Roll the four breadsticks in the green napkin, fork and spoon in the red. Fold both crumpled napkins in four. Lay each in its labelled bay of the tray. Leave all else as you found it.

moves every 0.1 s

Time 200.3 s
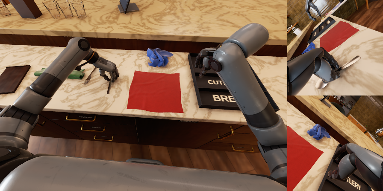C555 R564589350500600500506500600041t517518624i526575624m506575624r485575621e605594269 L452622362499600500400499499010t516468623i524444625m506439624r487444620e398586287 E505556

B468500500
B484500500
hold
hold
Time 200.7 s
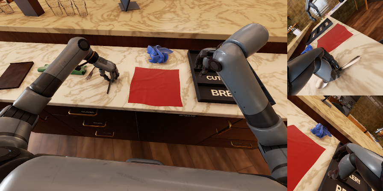C555 R564589350500600500506500600041t517518624i526575624m506575624r485575621e605594265 L452622361499600500400499499009t517468623i524445625m506439624r487444620e397586283 E505556

hold
hold
hold
hold
hold
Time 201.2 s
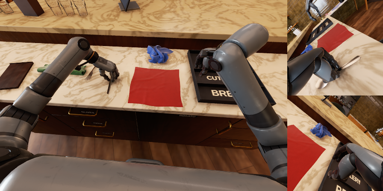C555 R564589350500600500506500600041t517518624i526575624m506575624r485575621e605594265 L452622361499600500400499499009t517468623i524445625m506439624r487444620e397586283 E505556

L499501498500500500500
L499501494
L499503488t501494499m500501500r500499500
L499504483
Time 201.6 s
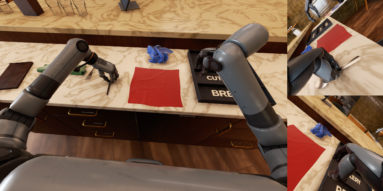C555 R564589350500600500506500600041t517518624i526575624m506575624r485575621e605594264 L452621358499600501400499499008t516467623i524445625m506440624r487444620e396586280 E505556

L498504480499501500500
L498504479
L498504479
L498504479499501501500
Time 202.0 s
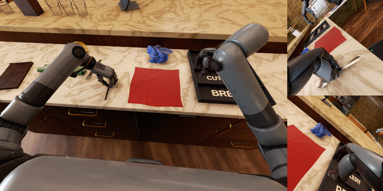C555 R564589350500600500506500600041t517518624i526575624m506575624r485575621e605594264 L452621349499600501400499499007t516466623i524445625m506440624r487443620e392587274 E505556

L497504478
L498504477
L498504477499501500500
L498504478
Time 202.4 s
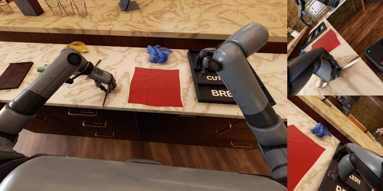C555 R564589350500600500506500600041t517518624i526575624m506575624r485575621e605594265 L451621341499600501400499501007t516467623i524445625m506440624r487443620e389587267 E505556

L498504478
L498504478
L497504477499501500500
L497504477
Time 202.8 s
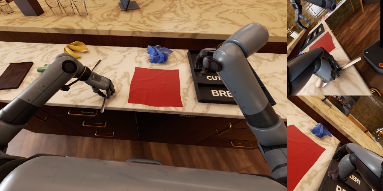C555 R564589350500600500506500600041t517518624i526575624m506575624r485575621e605594264 L451621332499600501400499501007t516467623i524445625m506440624r487443620e386586259 E505556

L498504478t503496499i500503499
L498504480
L498504484
L499504489499501500500
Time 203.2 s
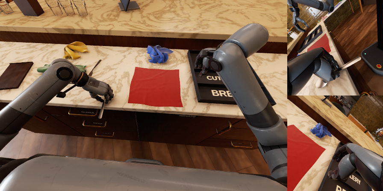C555 R564589350500600500506500600041t517518624i526575624m506575624r485575621e605594265 L450621325499600501400499501008t516467623i524445625m506440624r487443620e383585252 E505556

L499504493
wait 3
L499503499t501498500i500502500
L499502499t499500500i500501500
Lt500501500i500499500m500499500r500499500
L499501499t500502500i500498500m500498500r500498500
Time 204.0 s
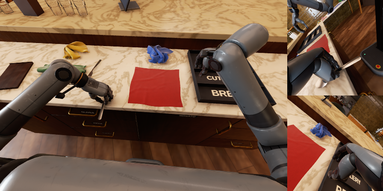C555 R564589350500600500506500600041t517518624i526575624m506575624r485575621e605594264 L450621323499600500400499502008t516467623i524444625m506440624r487443620e383585251 E505556

L499500499t501503500i500497500m500497500r500497500
L499499499t501503500i500497500m500496500r500496500
Lt500509500i501484500m500491500r499491500
Lt500511500i502483499m500489500r499490500
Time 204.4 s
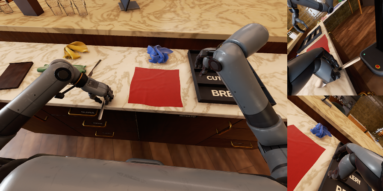C555 R564589350500600500506500600041t517518624i526575624m506575624r485575621e605594264 L450621323499600500400499502015t517470623i525441625m506436624r486440620e383585251 E505556

Lt500508500i501488499m500492500r499489501
Lm500496501
hold
L500500497500501500500
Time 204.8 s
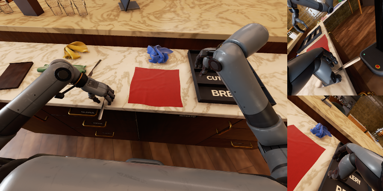C555 R564589350500600500506500600041t517518624i526575624m506575624r485575621e605594264 L450621323499600500400499502036t517479623i526427624m506427625r485427621e383585251 E505556

L499500494500502500500
L499499490500502500500
L498499487500503500500
L498500484
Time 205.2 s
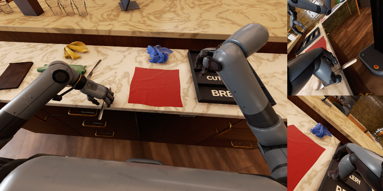C555 R564589350500600500506500600041t517518624i526575624m506575624r485575621e605594264 L449621319499600500400499506036t517480623i526427624m506427625r485427621e382584248 E505556

L498500483500502500500
L498500483500502500500
L498500483
L499502483
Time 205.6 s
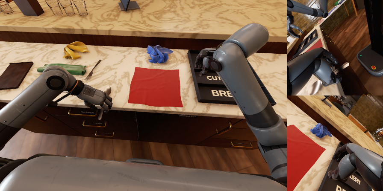C555 R564589350500600500506500600041t517518624i526575624m506575624r485575621e605594264 L449621312499600500400499508036t517480623i526427624m506427625r485427621e381583241 E505556

L499503484
L499506489
L499508494
L500509498
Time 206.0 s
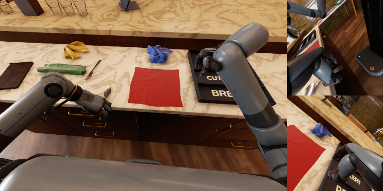C555 R564589350500600500506500600041t517518624i526575624m506575624r485575621e605594265 L448623307499600500400499508036t517480623i526427624m506427625r485427621e381583236 E505556

L500508500
hold
L500501500
hold
hold
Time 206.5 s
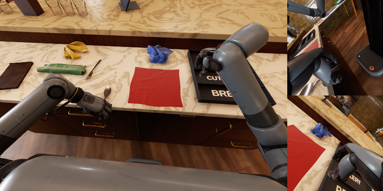C555 R564589350500600500506500600041t517518624i526575624m506575624r485575621e605594264 L448625307499600500400499508036t517480623i526427624m506427625r485427621e382583236 E505556

Lt500495501i500504501m500506500r500505500
L500499500
Li500504500m500506499r500505500
Lt500495500i499507500m500506500r500505500
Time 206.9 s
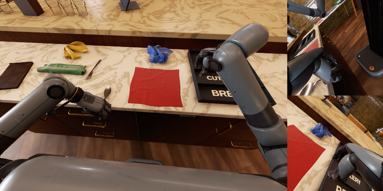C555 R564589350500600500506500600041t517518624i526575624m506575624r485575621e605594264 L448625307499600500400499508027t517475624i526431625m506433624r486432621e382583235 E505556

Lt500495500m500505500r500505500
Lt500495500i499506500m500505500r500505500
Lt500494500i499507500m500505500r500506500
Lt500499500i499507500m500505500r500501500
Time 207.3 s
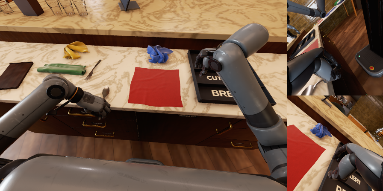C555 R564589350500600500506500600041t517518624i526575624m506575624r485575621e605594264 L448625307499600500400499508015t517471624i525439625m506439625r486438621e382583235 E505556

Li499507500m500500499
Lt501491497i500504498m500501499r500502499
Lt502482495i500505497m500502499
Lt502477493i499507496m500505498
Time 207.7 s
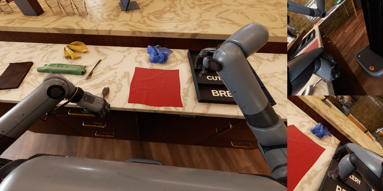C555 R564589350500600500506500600041t517518624i526575624m506575624r485575621e605594264 L448625307499600500400499508002t518461622i524444624m506441624r486440621e382583235 E505556

Lt501486495i500507497r500502499
Lt501492497m500503499
Lm500502500r500501500
L500497500i499506498
L500495500t501493498i499507498
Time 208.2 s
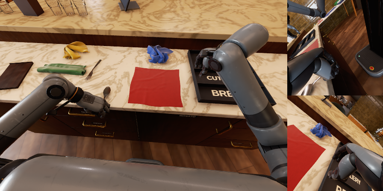C555 R564589350500600500506500600041t517518624i526575624m506575624r485575621e605594264 L448624307499600500400499508000t518456620i524445623m506445623r486441620e382583235 E505556

L500494500m500501500r500501500
L500494501t501492497
L500493501i499508498m500502500
L500494501i499508497r500501500
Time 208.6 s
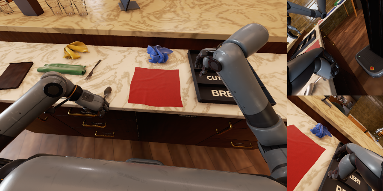C555 R564589350500600500506500600041t517518624i526575624m506575624r485575621e605594264 L448622307499600500400499508000t517455620i524445624m506446623r486442620e381582236 E505556

Lt502491497
L500499500i499508497m500502499
Lr500501500
Lt502490496
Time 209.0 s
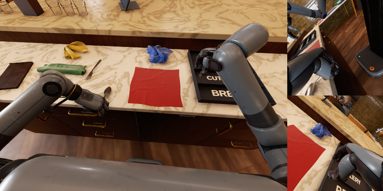C555 R564589350500600500506500600041t517518624i526575624m506575624r485575621e605594264 L448621307499600500400499508000t517455621i524446624m506447623r486442621e381582236 E505556

Li499509497
Lr500501500
hold
L500501500
L500503500r500501500
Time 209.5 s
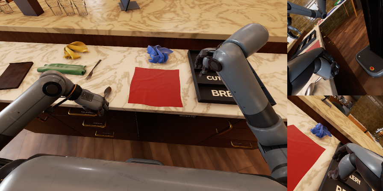C555 R564589350500600500506500600041t517518624i526575624m506575624r485575621e605594264 L448621307499600500400499508000t517456621i524446624m506447623r487443621e381582236 E505556

L500506499
L500507499r500502499
L500508499
L500508499
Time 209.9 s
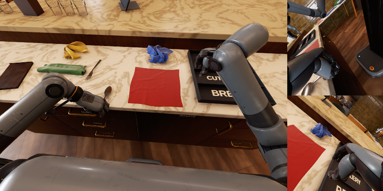C555 R564589350500600500506500600041t517518624i526575624m506575624r485575621e605594264 L448624307499600500400499508000t517455621i524446624m506447623r487444620e381583236 E505556

L500506499
L500504500
L500502500
hold
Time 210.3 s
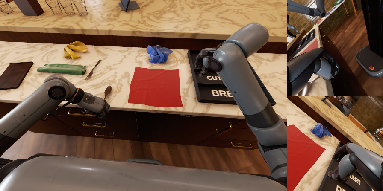C555 R564589350500600500506500600041t517518624i526575624m506575624r485575621e605594264 L448626307499600500400499508000t517455621i524446624m506447623r487445620e382583235 E505556

hold
L500500500t501495498i500505498m500501500
Lt501500500i500501500m500501500
Lt500501500i500499500m500499500r500499500
Lt500501500i500498500m500498500r500498500
Lt500502500i500498500m500497500r500497500
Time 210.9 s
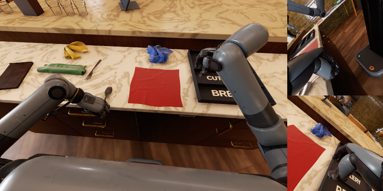C555 R564589350500600500506500600041t517518624i526575624m506575624r485575621e605594264 L448626307499600500400499508000t517457621i524444624m506446623r487444620e382583235 E505556

Lt500503500i500497500m500496500r500496500
Lt500511501i501491500m500490501r499491501
Lt500518502i501486500m500487501r499487501
Lt500522502i502482500m500483501r499483501
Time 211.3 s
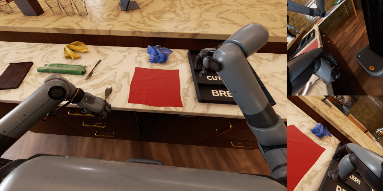C555 R564589350500600500506500600041t517518624i526575624m506575624r485575621e605594264 L448626307499600500400499508021t517471623i525433624m506434624r486432621e382583235 E505556

Lt500517501m500486501r499487500
Li501492500
hold
hold
